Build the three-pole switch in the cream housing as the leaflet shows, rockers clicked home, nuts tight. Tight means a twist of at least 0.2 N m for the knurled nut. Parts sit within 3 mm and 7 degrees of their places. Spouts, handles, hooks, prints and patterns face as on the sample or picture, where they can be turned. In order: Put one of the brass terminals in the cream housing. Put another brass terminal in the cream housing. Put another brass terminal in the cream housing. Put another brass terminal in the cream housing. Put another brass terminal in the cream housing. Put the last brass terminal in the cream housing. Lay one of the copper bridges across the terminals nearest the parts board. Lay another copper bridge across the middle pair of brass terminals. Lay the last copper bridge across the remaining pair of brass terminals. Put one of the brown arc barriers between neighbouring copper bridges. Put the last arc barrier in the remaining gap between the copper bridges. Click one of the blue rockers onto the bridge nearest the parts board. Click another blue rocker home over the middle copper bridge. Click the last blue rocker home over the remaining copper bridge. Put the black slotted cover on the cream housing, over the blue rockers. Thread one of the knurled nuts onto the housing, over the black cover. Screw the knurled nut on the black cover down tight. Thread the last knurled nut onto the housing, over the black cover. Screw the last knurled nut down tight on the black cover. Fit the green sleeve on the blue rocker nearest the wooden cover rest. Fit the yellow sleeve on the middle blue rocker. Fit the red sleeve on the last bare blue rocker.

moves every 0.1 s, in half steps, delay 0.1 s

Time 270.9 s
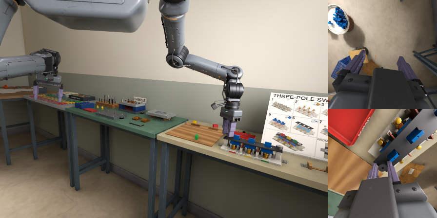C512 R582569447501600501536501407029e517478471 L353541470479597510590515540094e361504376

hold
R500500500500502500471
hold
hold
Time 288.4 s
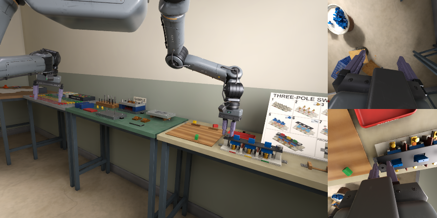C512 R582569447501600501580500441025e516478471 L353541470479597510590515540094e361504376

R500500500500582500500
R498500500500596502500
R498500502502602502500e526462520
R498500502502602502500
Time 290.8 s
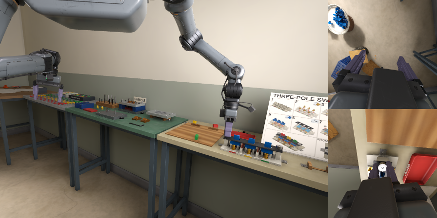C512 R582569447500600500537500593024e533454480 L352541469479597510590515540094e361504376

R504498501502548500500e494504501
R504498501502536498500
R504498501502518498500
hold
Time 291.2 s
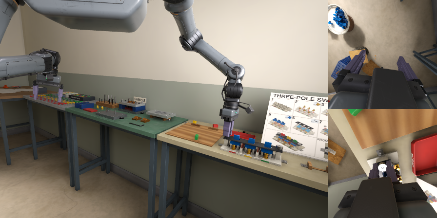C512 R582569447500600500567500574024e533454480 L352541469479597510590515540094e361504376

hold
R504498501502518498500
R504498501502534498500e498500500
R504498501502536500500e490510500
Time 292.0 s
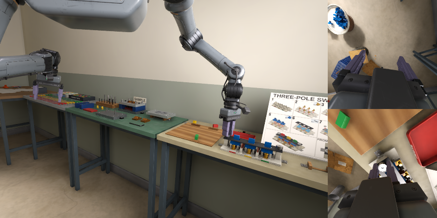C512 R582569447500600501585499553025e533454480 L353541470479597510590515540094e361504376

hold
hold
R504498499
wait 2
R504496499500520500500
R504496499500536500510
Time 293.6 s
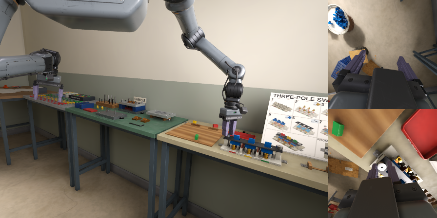C512 R582569447500600501593499537030e535452480 L353541470479597510590515540094e361504376

R500484500
R498474500500496500500
R496468503500488500500
R485476508500466500500
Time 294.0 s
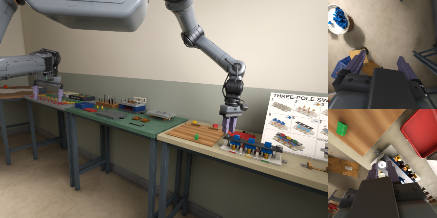C512 R582564447501600501592499539030e535449481 L353541470479597510590515540094e361504376

R474490512500442500500
R462498516500424500500
R458500519500414498500
R455500522500410498500
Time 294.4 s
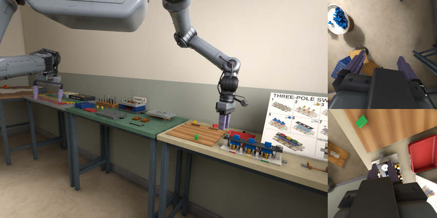C512 R576562450500600501563499578030e526450483 L353541469479597510590515540094e361504376

R455502522498410500500
R455502522498410500500
R455500522500410500500
R453502522500410500500
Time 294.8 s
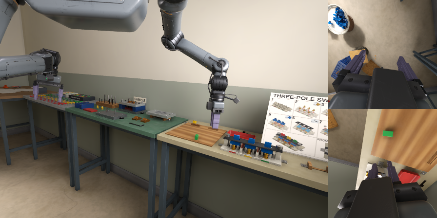C512 R565562455500600500498500600030e510455484 L353541470479597510590515540094e361504376

R455506522500408500500
R455516523500408500500
R457528521500412500500
R460534519500416500500
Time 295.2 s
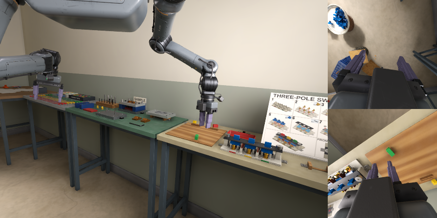C512 R555564460500600500434500575030e495459482 L353541470479597510590515540094e361504376

R466532516500424500500
R478520512500448500500
R489510506500472500500
R496504503500488500500
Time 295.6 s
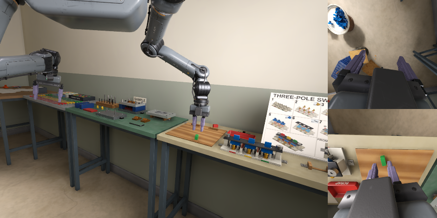C512 R549570463500600500406500535030e485465477 L352541470479597510590515540094e361504376

R498504500
R500504500
hold
hold
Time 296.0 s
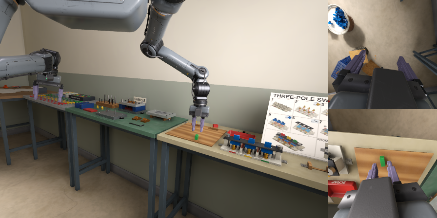C512 R548571463500600500405500532030e484466476 L353541470479597510590515540094e361504376

hold
hold
hold
R498502500
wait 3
R500502502500502500500
R501508504500504500500
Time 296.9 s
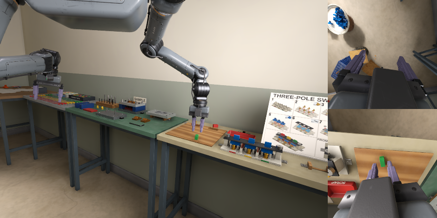C512 R548571463500600500405500532030e484466476 L353541470479597510590515540094e361504376

R501520504
R500528500
R500532498
R500532500
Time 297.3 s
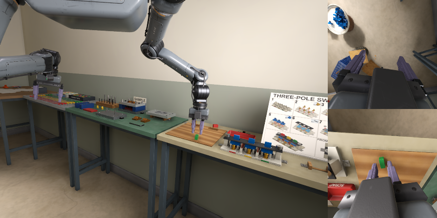C512 R548575464500600500406500534030e485468475 L353541470479597510590515540094e361504376

R500522500
R500510500
hold
hold
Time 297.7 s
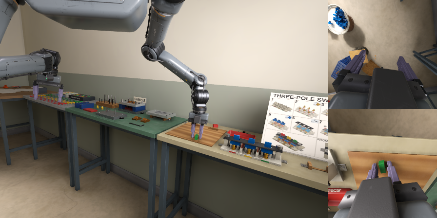C512 R548580463500600500406500534030e486470474 L353541470479597510590515540094e361504376

R500500500500500498470
hold
hold
hold
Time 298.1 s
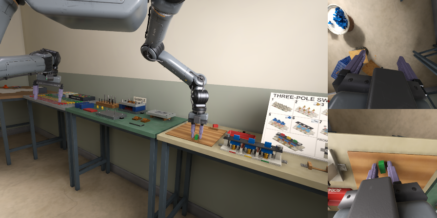C512 R548580463501600500406501534030e485470474 L353541470479597510590515540094e361504376

hold
hold
hold
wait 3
R500494500
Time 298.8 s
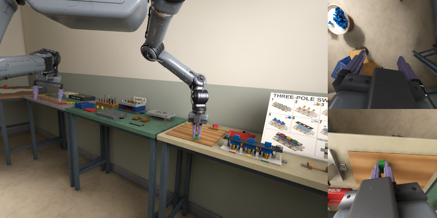C512 R548580463501600500406501534014e485470474 L353541470479597510590515540094e361504376

R502482500
R508462497500494500500
R517444491500488502500
R541434475500476502500
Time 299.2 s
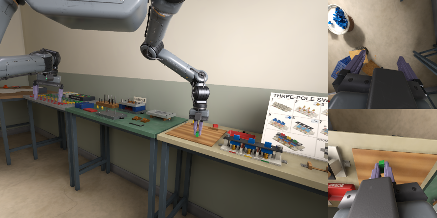C512 R549574463501600500405501531014e485468475 L352541470479597510590515540094e361504376

R569434461500462500500e562494518
R585448450500454500500e593492521
R591466447500450500500e615486520
R592484445500450500500e623486508
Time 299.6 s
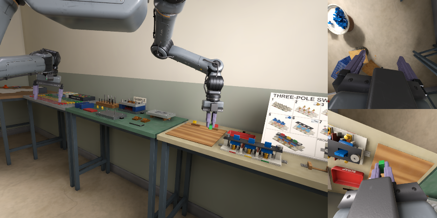C512 R565561454501600500400501502014e497467479 L353541470479597510590515540094e362504376

R593496446500450500500e621490495
R592500445498450500500e616496481
R592500445498448500500e611496474
R592498445500448500500e603502463
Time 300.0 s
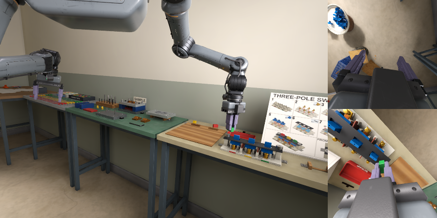C512 R586560441500600500407500464014e524464478 L353541470479597510590515540094e362504376

R592498445502450500500e598500456
R592500445500450498500e591504449
R589500449500452498500
R574500456500458500500
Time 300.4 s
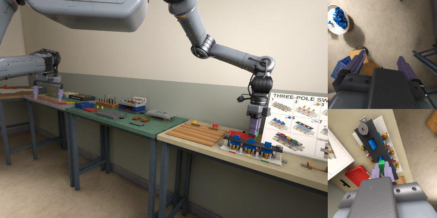C512 R606560429501600500428500431014e547465468 L353541469480597510590515540094e362504376

R559500464500464500500e558494456
R535504480500478500500e539486476
R513508494502492500500
R500510498
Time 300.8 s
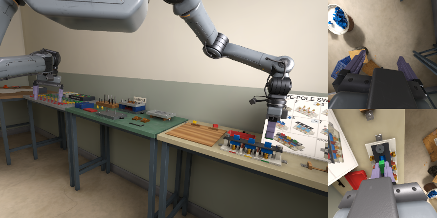C512 R618561423500600500445500417014e559465458 L353541469480597510590515540094e361504376

R500508500500500498500
hold
hold
hold
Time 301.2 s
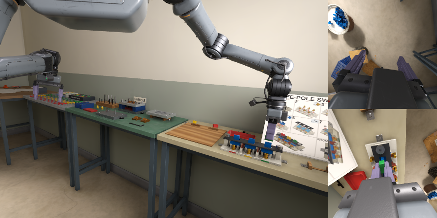C512 R618562423501600501445501417014e559466458 L353541470479597510590515540094e361504376

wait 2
R496506499495500495500
R491510497491500491500
R492512499493500493500
R498512500
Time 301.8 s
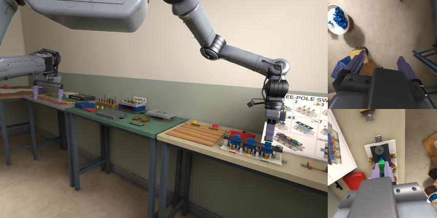C512 R617563423504600497445500417014e556467460 L353541470479597510590515540094e361504376

R504506501
R507504505
R507504507
R509504509
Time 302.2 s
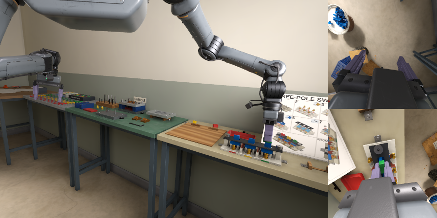C512 R616564423505600496445499417014e555467460 L352541469479597510590515540094e361504376

R505506503
R501506496
R503504493
R505504491
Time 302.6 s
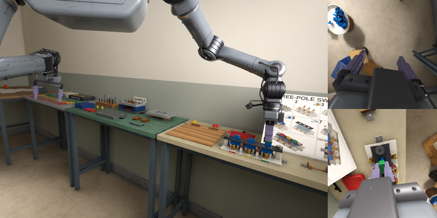C512 R617565423506600496445500417014e554468460 L353541470479597510590515540094e361504376

R506504489
R506506489500500500500
R503508491503500506500
R499510496506500509500
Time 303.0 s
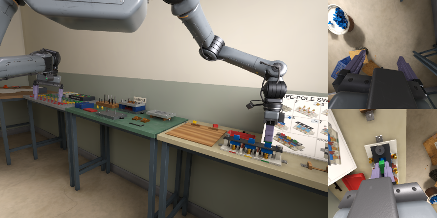C512 R617565423505600497445500417014e556468460 L352541470479597510590515541094e361504376

R498508500505500507500
hold
hold
hold
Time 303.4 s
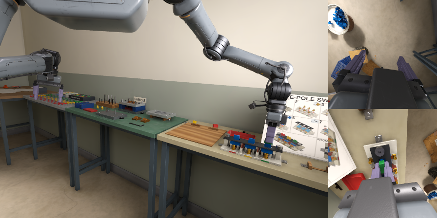C512 R618566423500600500445501417014e559467456 L353541470479597510590515540094e361504376

R496508501
R496514501
R496522499
R494528499
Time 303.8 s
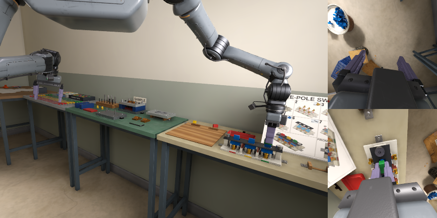C512 R618567423500600500445500417014e559468456 L353541470479597510590515540094e361504376

R494528499
R494524499
hold
hold
